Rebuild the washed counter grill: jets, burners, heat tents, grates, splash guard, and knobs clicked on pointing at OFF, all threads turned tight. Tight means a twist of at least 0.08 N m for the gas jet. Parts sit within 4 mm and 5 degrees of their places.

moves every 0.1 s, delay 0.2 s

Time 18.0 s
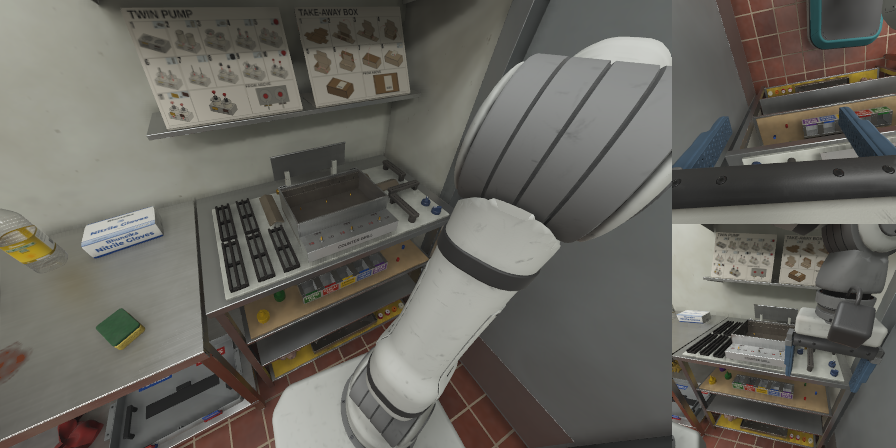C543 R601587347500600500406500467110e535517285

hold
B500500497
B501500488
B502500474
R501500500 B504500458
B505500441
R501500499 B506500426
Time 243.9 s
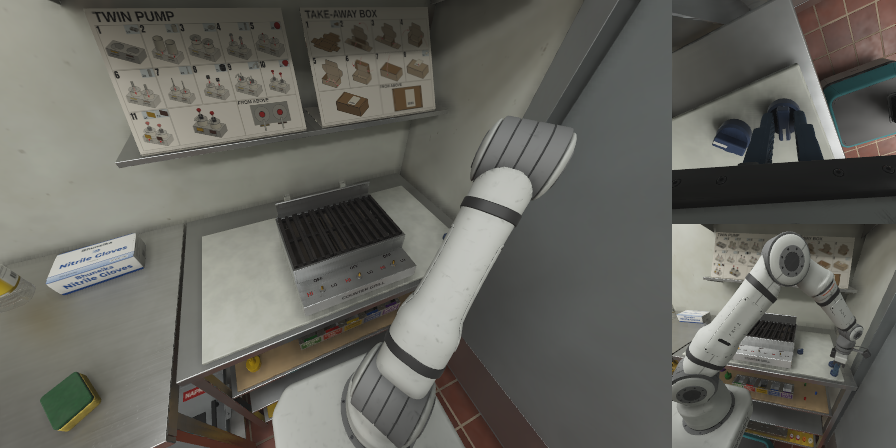C543 R609652380500600500505500400012e562538323

R499495500
R497487499500501500500
R490479496500505500500
R481476492500511500500
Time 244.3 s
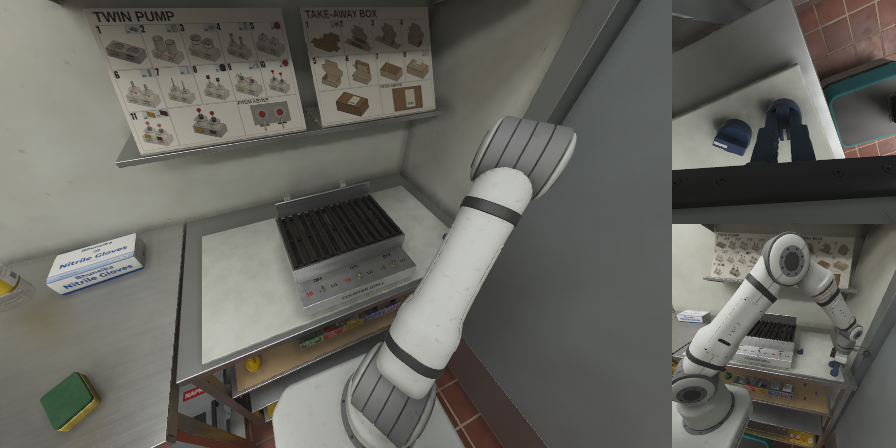C543 R609651380500600500505500400011e561537322

R470476489500517500500
R460478485500521501500
R454481482500524501500
R452484481499526500500
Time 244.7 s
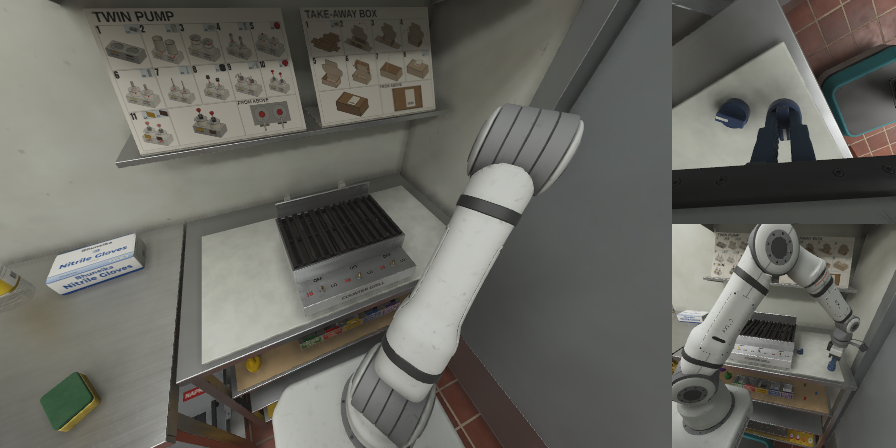C543 R600642377500600500488500401011e552530315

R451487481499527500500
R451488481500527501500
R451488481500527501500
R451488481500527501500
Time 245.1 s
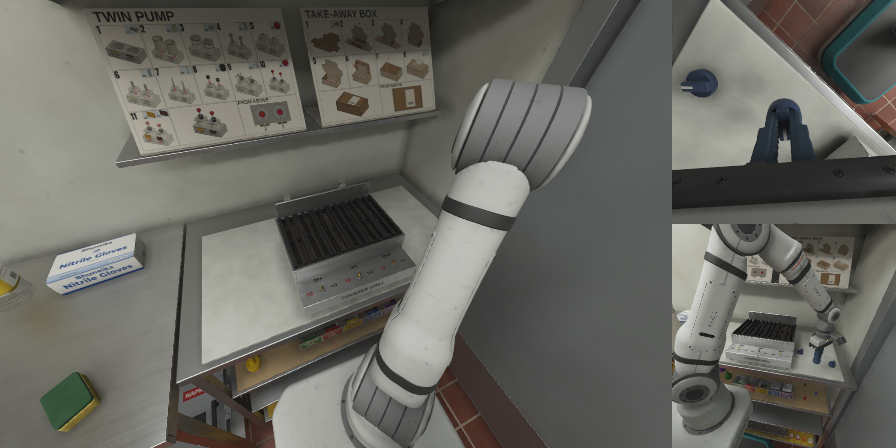C543 R581636369500600500454500411011e540522305

R450490482499527500500
R451490482500527500500
R454491482500525501500
R460493484500522501500
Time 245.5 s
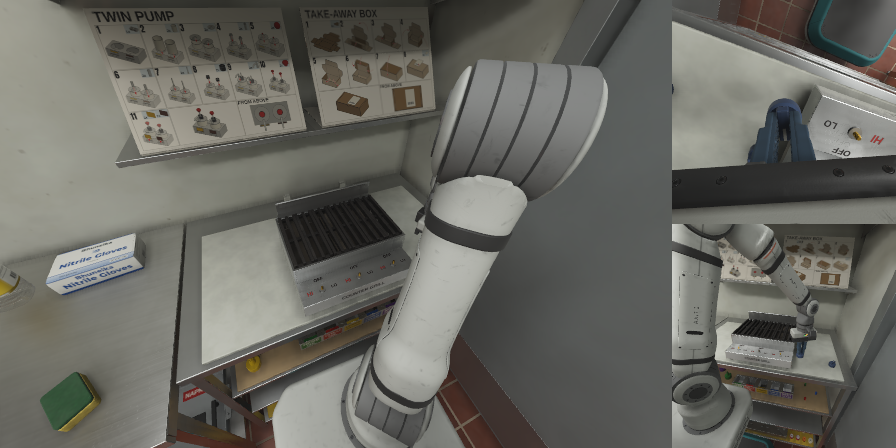C543 R561632362500600500425500434011e530517293

R467495488499518501500
R476496491499513501500
R485497494500508501500
R493499497
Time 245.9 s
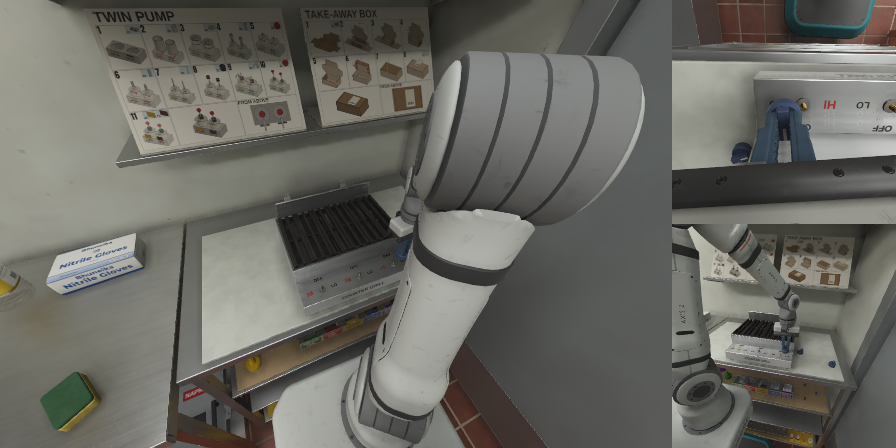C543 R546629357500600500409500459011e525516285

R498500500500501500500
hold
hold
R500504500
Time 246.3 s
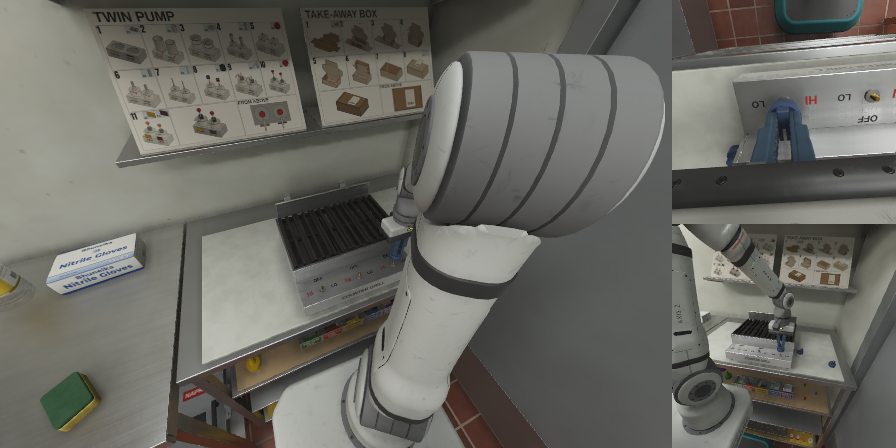C543 R543629355499600500407499463011e524516284

R500509499
R500512499
R500511500
R500509500
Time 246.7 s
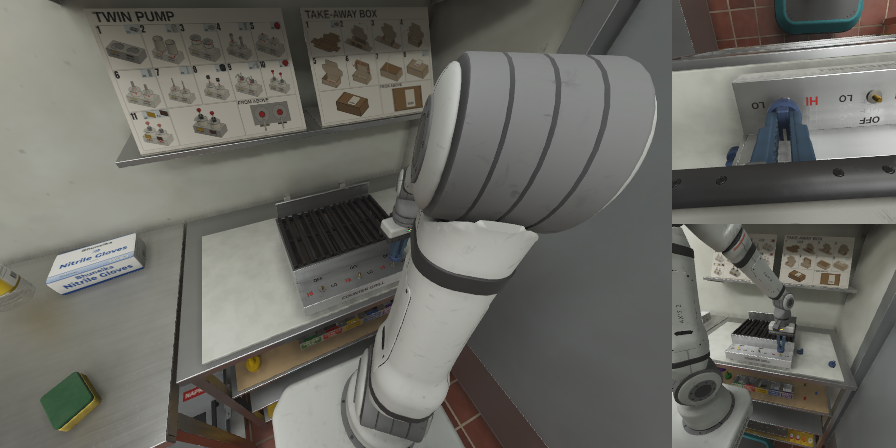C543 R543631355499600500407499463011e525516285

R500507500
R500504500
hold
hold
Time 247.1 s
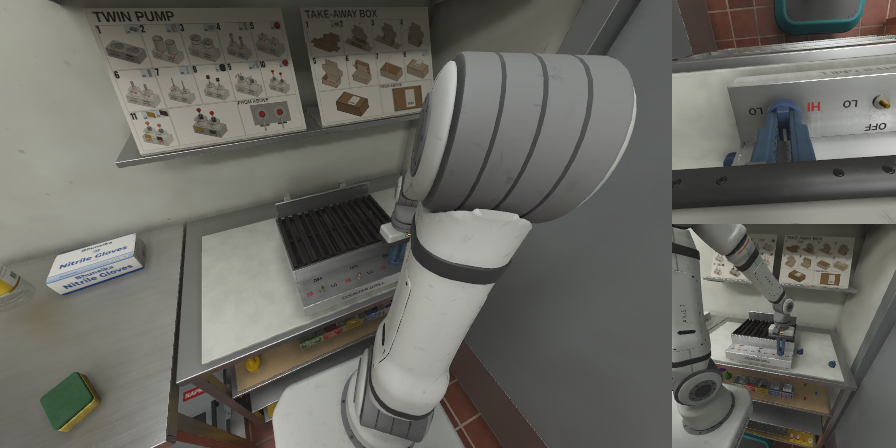C543 R543635355500600500407499463011e525516288

hold
R500505500
R500509500
R500511500
R500510501
